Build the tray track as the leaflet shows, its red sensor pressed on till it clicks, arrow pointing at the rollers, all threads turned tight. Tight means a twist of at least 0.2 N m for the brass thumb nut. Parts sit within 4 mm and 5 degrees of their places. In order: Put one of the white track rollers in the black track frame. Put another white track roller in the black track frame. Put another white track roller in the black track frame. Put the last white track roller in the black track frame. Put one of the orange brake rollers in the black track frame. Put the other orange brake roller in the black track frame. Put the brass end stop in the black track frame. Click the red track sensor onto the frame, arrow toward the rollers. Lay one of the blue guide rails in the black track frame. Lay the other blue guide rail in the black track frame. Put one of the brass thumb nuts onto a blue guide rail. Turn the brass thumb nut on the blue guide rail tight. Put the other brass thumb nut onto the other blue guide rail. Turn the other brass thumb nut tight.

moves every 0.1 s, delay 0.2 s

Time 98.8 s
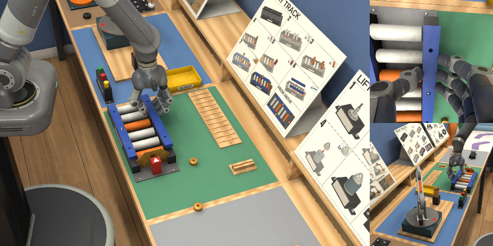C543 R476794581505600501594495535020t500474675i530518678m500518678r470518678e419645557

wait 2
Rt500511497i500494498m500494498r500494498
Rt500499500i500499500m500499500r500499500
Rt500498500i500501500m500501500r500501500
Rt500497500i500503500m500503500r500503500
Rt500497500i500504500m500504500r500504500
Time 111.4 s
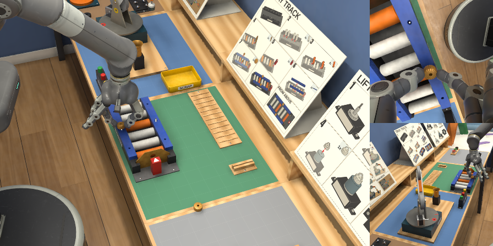C543 R452792559493600501400493505020t500475675i530606671m500519677r470594676e395655522

R500499501500511500500
R500500501500525500500
R500500501500539500500
R500500501500550500500t500509497m500491497
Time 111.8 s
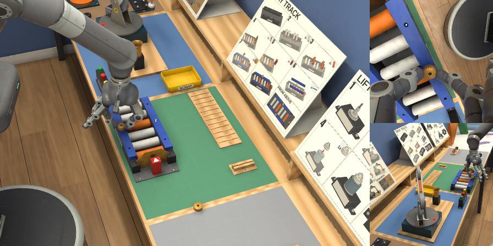C543 R452792559493600502402493517020t500475676i530606671m500518677r470594676e395655522

R501500500500555501500
R501500500500556501500
R500500500500555500500
R500500500499554500500
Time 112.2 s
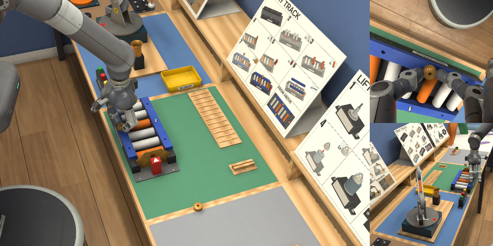C543 R452792559495600506441492581020t500475675i530606671m500518677r470594676e393652527

R501500500499554500500
R501500500500553500500
R500500500500551500500
R500500500500550500500
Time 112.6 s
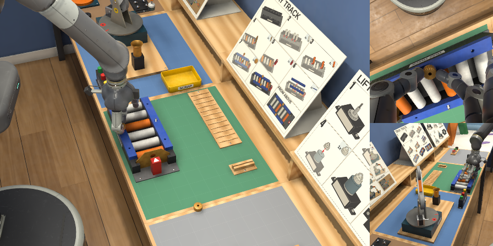C543 R452792559502600507531493595020t500475675i530606671m500518677r470594676e390647537

R500500500500550500500
R500500499500550500500
R500500499500550501500
R500500500500549501500
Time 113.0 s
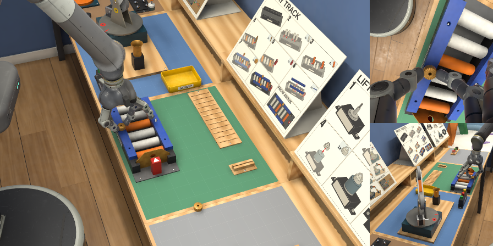C543 R453792559506600504588493546020t500475675i530606671m500518677r470594676e388645545

R500500500499548500500
R500500500499549500500
R499500500500550500500
R499500499500550500500
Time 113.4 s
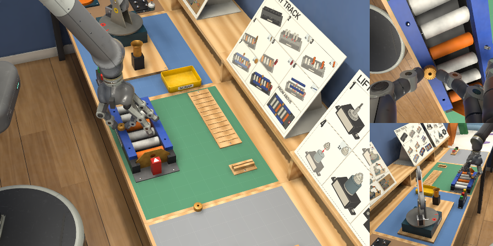C543 R452792559507600499596493473020t500475675i530606671m500518677r470594676e388645554

R499500500500550501500
R499500500500551501500m500492498e504503514
R499500500499554500500
R499500500499555500500
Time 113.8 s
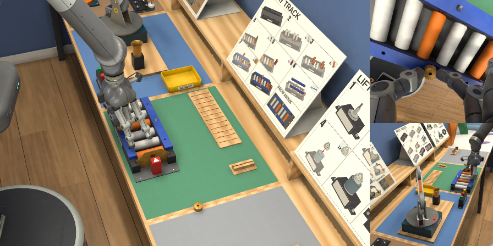C543 R452792558503600495549494413020t500475675i530606671m500518677r470594676e388645561

R499500500500555500500
R499500500500555500500
R499500500500555501500
R500500501500555501500
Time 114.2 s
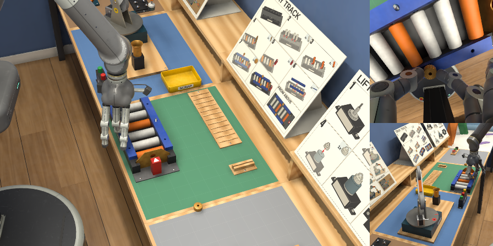C543 R452792559499600494477494403020t500475675i530606671m500519677r470594676e389647566

R499500501500555500500
R499500501500555500500e502504510
R500500501500554500500
R500500500500545500500
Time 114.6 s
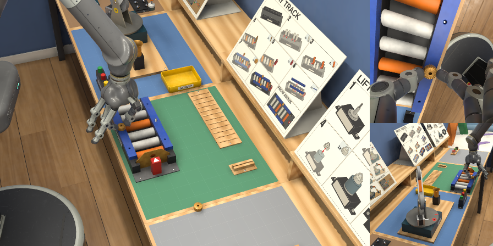C543 R452792559493600498407493463020t500475675i530606671m500519677r470594676e391650574

R500500500500533500500
R500500500500519500500
hold
hold
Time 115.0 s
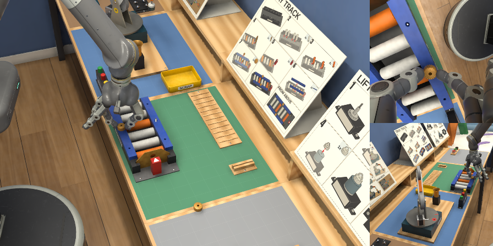C543 R452792559493600502401493515020t500475675i530606671m500519677r470594676e392651577

R500499500i500501499
R500498499500498500500t500503499i500501500m500497499
R500498499500496500500t500499500m500501500
R500499500500492500500t500498500m500502500
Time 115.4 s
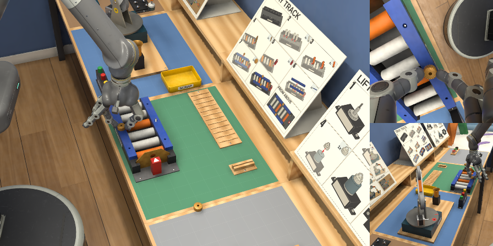C543 R452792559493600502401493515020t500475675i530605672m500519677r470594676e392651577

R500500500500482499500t500497500i500501499m500503500
R500500500500471499500t500497500i500499501m500503500
R500500499500459500500i500497502
R500500500500451500500t500499500i500504498m500503500r500507497
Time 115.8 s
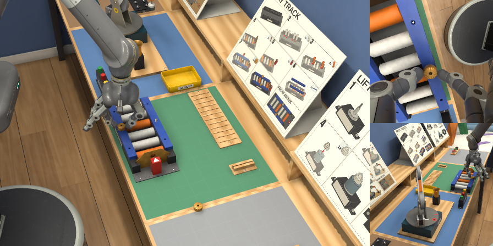C543 R452792559493600500400493494026t500473676i530606671m500521678r470594676e392650576

R500500500500447500500i500511492m500503500r500516491
R500499500500446500500i500511492m500503500r500517491
R500500500500446500500i500510492r500516490
R500500500500446500500i500510492r500514491
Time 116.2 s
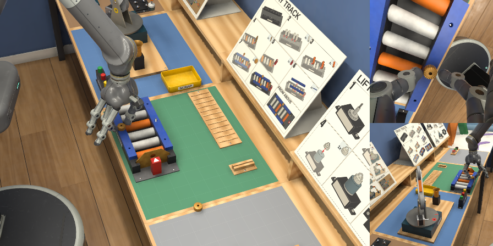C543 R452791559495600495440493420031t500471676i530614666m500525678r470607670e390648570

R500500500501446500500i500509493r500512490
R500500500501446500500r500509493
R500500500500446499500i500502498
R500500500500446499500r500505496
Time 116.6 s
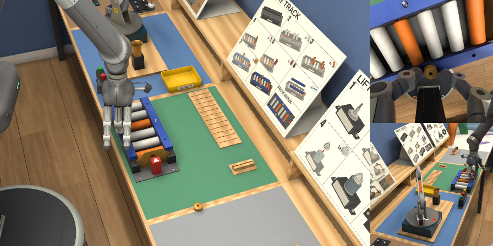C543 R452792559501600494520494402032t500471676i530623658m500526678r470621661e389646564

R500499500500447500500i500502498r500503497
R500499499500449500500i500503497
R499500500501450500500
R499500500501450500500r500503497e501500477
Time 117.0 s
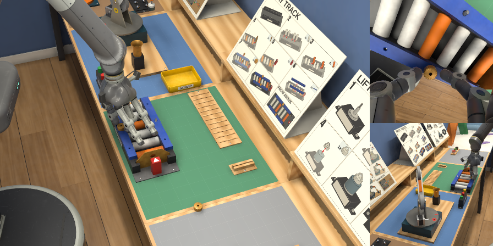C543 R452791559506600496585493447032t500471676i530622660m500526678r470623659e387645557

R501500499500451500500i500504496
R500500499500451500500
R500500501500451500500
R500500500500451500500
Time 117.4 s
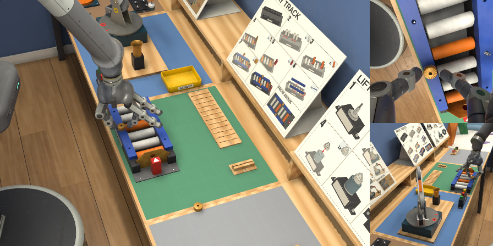C543 R452791559507600501599493512032t500471676i530622659m500526678r470622659e387644550

R500500499501451500500
R500500500501451500500
R500500500500451500500
R500501500500450500500
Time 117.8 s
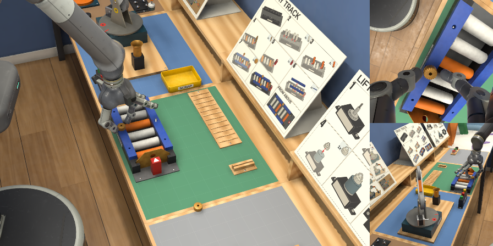C543 R452791559504600506556492583032t500471676i530622659m500526678r470622659e389646540

R500501500500449500500
R500500499500448500500
R500500500500447500500
R500500500500446500500
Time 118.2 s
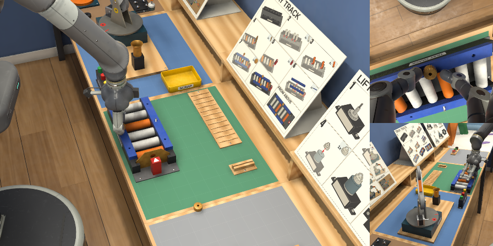C543 R452792559499600507481493598032t500471676i530622659m500526678r470622659e391649532

R500500500500446500500
R500500500500446500500
R500500500500448500500
R500500500500458500500
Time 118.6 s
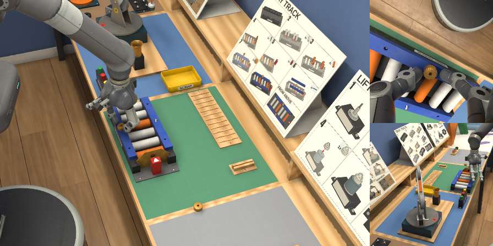C543 R452792559494600504414493551032t500471676i530622659m500526678r470622659e394653525

R500500500500470500500
R500500500500484500500
hold
hold
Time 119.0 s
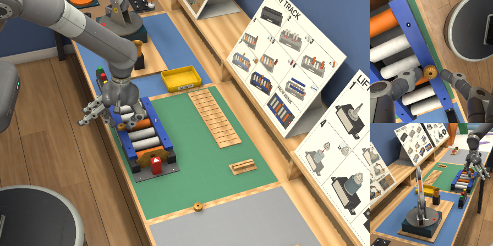C543 R452791559493600501400493505032t500471676i530622659m500526678r470622659e395655522

Rt500504500i500503497m500497500r500503497
Rt500505500m500496500
hold
Rt500505500i500503497m500496500r500503497
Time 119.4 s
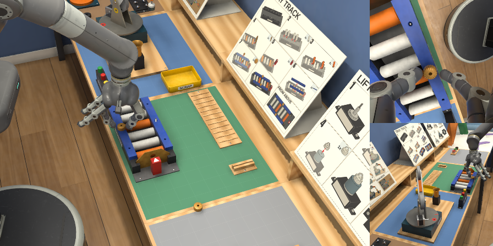C543 R452792559493600501400493505028t500473676i530622660m500524678r470622660e395655522

Rt500499500m500496500
Rm500496500
Rt500501500m500501500
Rt500505499i500503497m500497499r500503498
R500500500500502500500t500508498i500499501m500495498r500499501
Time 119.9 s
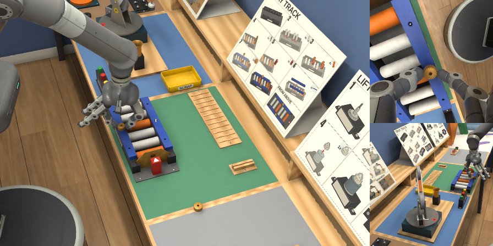C543 R452792559493600501400493505024t500474676i530621661m500520678r470621660e395655522

R500501500500511500500t500506498i500496504m500493498r500495504
R500501501500524500500t500506498i500494505r500492506
R499500501500539500500i500494504r500492506
R499500500500550500500i500494504r500492505
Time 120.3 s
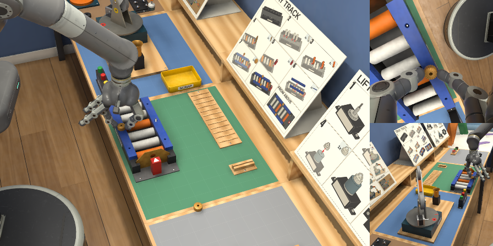C543 R452792559493600502403493524021t500476676i530617664m500520678r470617663e395654523

R500500500500554500500r500492505
R500500500500555500500i500494504r500492505
R500500501500554500500i500493504r500492505
R500500501500553500500
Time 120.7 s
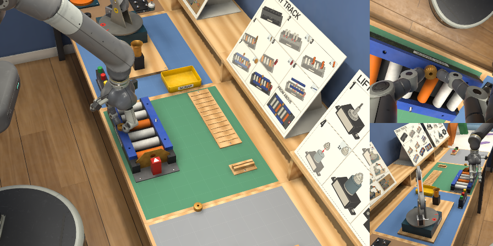C543 R452792559497600506450493586021t500476676i530610668m500520678r470608669e392650529

R500500501500552500500
R500500501500552500500i500495502r500497501
R500500500500552500500
R500500500500551500500
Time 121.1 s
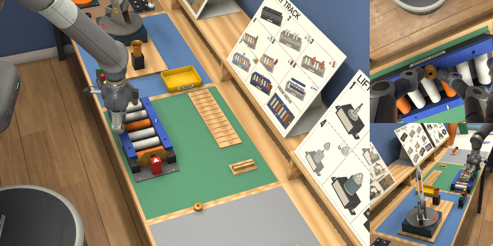C543 R452792559501600507519493598021t500476676i530604672m500520678r470603673e390648535

R500500501500549499500
R500500501500548499500
R500500500500548500500
R500500500500548500500
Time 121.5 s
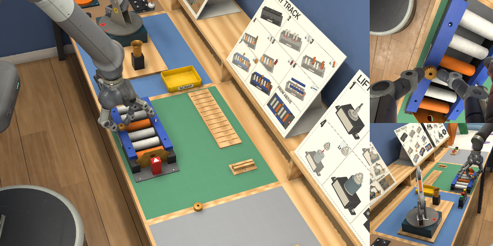C543 R452792559507600504582492557021t500476676i530600673m500520678r470601673e388645543

R500500501500548500500
R500500500500549500500
R501500500500550500500
R500500500500550500500e502502515
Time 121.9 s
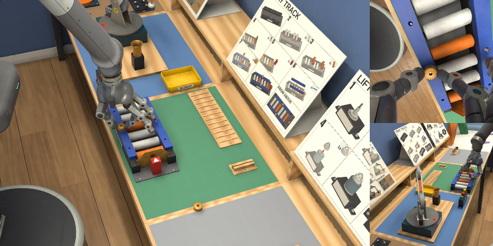C543 R452792559507600498597493476021t500476676i530600673m500520678r470601673e387644554

R500500500500552500500
R500501500500554500500
R501501500500554501500
R500500500500555501500
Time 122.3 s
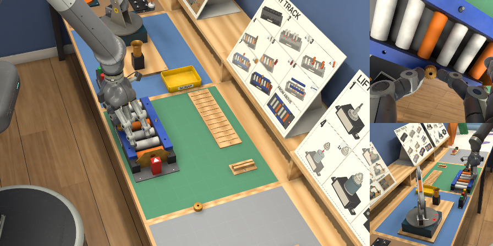C543 R452792559504600494550493414021t500476676i530600673m500520678r470601673e388645561

R500500500499555500500
R500500500499555500500
R500500500500555500500
R500501500500555500500
